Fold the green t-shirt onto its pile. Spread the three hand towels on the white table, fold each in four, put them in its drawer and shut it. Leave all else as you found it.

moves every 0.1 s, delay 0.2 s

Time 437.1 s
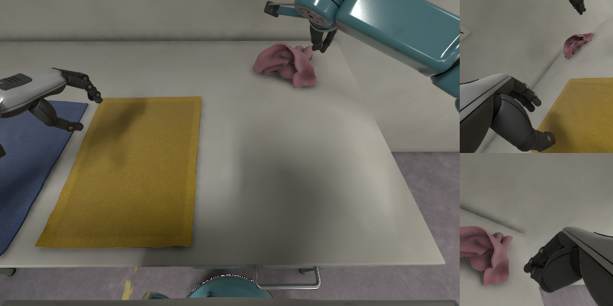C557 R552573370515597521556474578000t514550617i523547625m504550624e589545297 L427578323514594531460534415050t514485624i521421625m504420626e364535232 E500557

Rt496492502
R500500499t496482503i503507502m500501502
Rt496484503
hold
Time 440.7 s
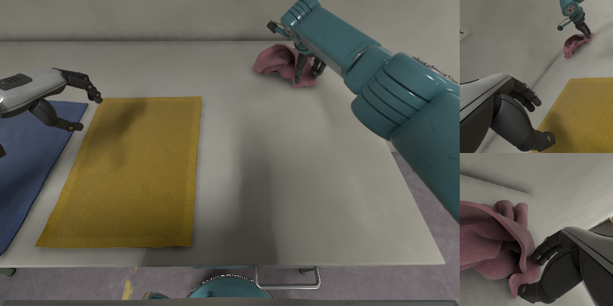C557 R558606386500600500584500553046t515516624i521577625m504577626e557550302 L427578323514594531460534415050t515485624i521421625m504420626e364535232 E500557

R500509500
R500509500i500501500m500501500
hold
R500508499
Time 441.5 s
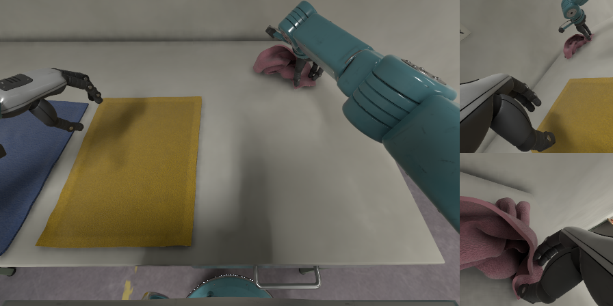C557 R558608387502600502585498553045t515516624i521576625m504576625e554551302 L427578323514594531460534415050t515485624i521421625m504420626e364535232 E500557

R500508499499500501500
R500507499500500499500
R500505500501500498500
R500504500502500497500m500502502
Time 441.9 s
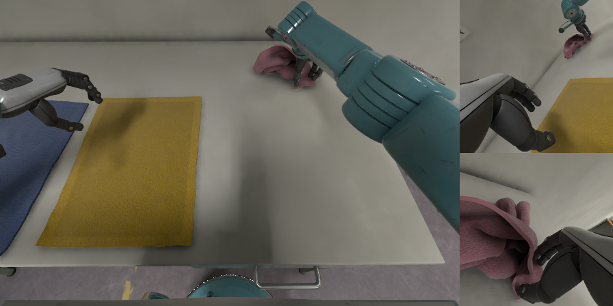C557 R558608387503600502585497553046t515516624i521577625m504577625e554551302 L427578323514594531460534415050t515485624i521421625m504420626e364535232 E500557

R499503500502500497500t500502500i500499500m500499501
Rt501507500i500496500m500499500
Rt501514498i499491499m500496499
R500503500499500501500t502522495i499485497m500492498
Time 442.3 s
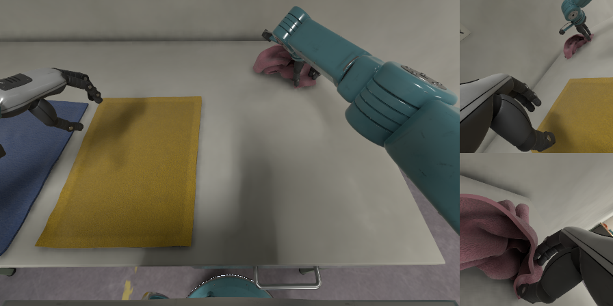C557 R557608387508600506584490553045t515517624i521577626m504577626e556553301 L427578323514594531460534415050t515485624i521421625m504420626e364535232 E500557

Rt502525493i499481496m500490498
R499502499499500502500t501517495m500492498
R499502499t500507499i500493499m500494500
R500502500499500501500t499499501i500498500
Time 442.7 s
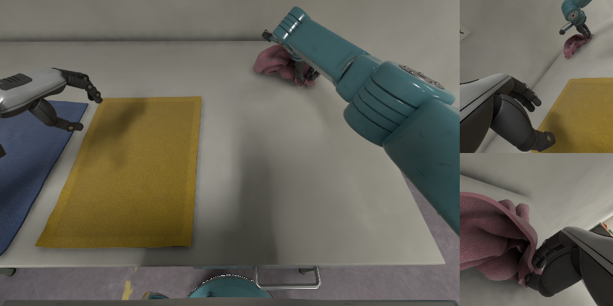C557 R558608387507600505584491553009t517541619i520560623m504569623e555553301 L427578323514594531460534415050t515485624i521421625m504420626e364535232 E500557

R500502500499500501500t499497502i500500501
Rt499495502m500498501
R500502500499500501500t499495502i500501501
Rt499496502
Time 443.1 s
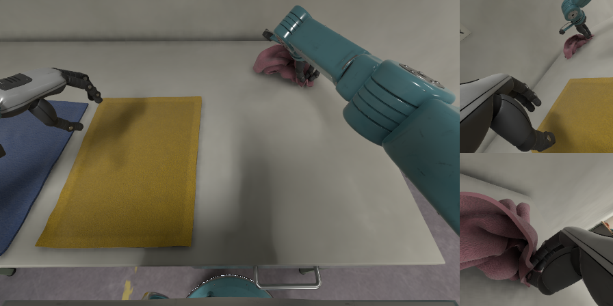C557 R558608387506600504584493553007t516540621i520559623m504565624e555552301 L427578323514594531460534415050t515485624i521421625m504420626e364535232 E500557

R499502499499500501500t500499501m500498500
Rt500502500i500499500m500497500
R500503500499500502500t500505499i500497500m500496500
Rt501509497i500494498m500495499
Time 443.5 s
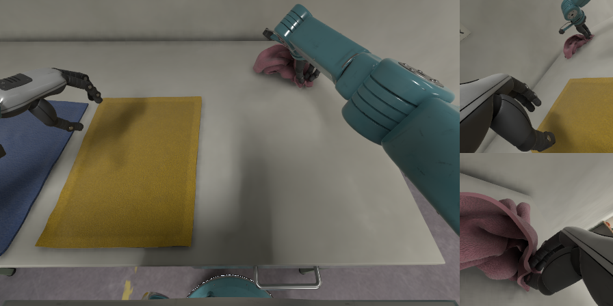C557 R557608387505600503584494553011t516536623i520559624m504565624e554552301 L427578323514594531460534415050t515485624i521421625m504420626e364535232 E500557

Rt501512495i500492497m500494498
R500503500499500501500t501514495i500491497m500494498
R500503500499500502500t502517493i500489496m500494498
Rt502522490i499485494m500494498
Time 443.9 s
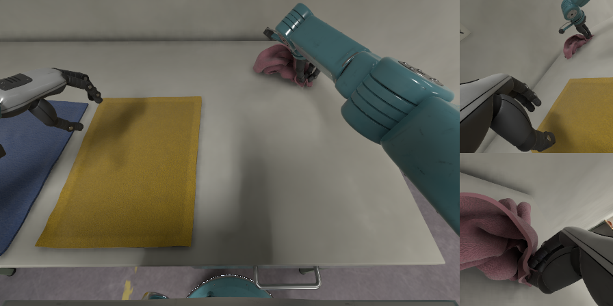C557 R557608387504600503584495553004t516540622i521557623m504560624e554551301 L427578323514594531460534415050t515485624i521421625m504420626e364535232 E500557

R500502500499500501500t502523489i499484493m500494498
R500502500499500501500t502524488i499483493
R500502499499500501500e493496500
R501502500499500502500i499482493m501495499
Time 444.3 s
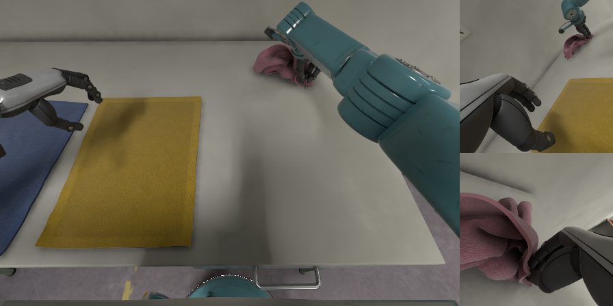C557 R557608387502600502585497553001t516540622i520557624m504556622e552550301 L427578323514594531460534415050t515485624i521421625m504420626e364535232 E500557

Rt503525488
Ri499482492m501494498
Rt503526488i500481492
hold
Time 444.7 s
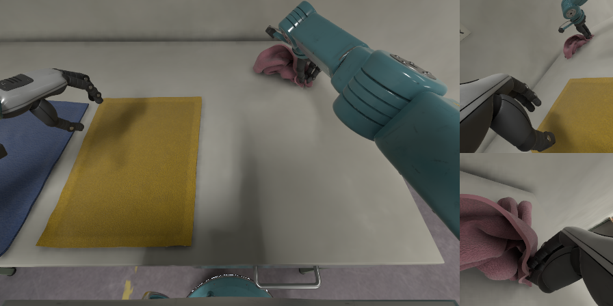C557 R557608387500600501585499553000t516540622i520557624m505555623e550549302 L427579323514594531460534415050t515485624i521421625m504420626e364535232 E500557

Rm500494498
Rt502526487i493484493m500493497
R500502499t503526487i492487494
Ri494485493
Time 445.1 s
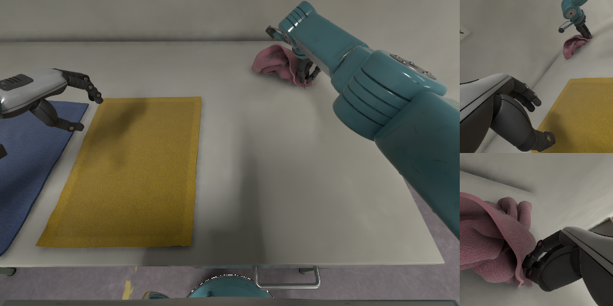C557 R557609387500600501585499553000t516542622i527552623m505555623e550549301 L427579323514594531460534415050t515485624i521421625m504420626e364535232 E500557

Rt505525488i499482492
Ri500481491
hold
Rm500492497
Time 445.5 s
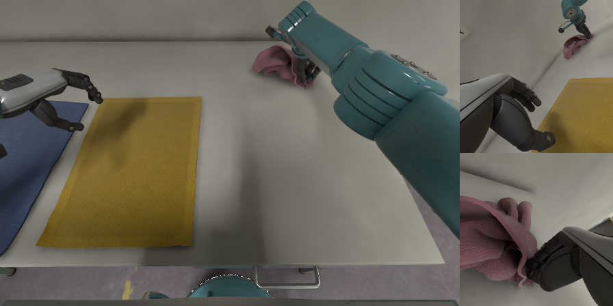C557 R557608387500600501585499553000t514543622i522554625m504555623e550549302 L427579323514594531460534415050t514485624i521421625m504420626e364535232 E500557

hold
R500502500t504526487
R500500500e508503501
R500497499500499499500e520506501
R500494498501499498500m500491497
R500491498501499498500
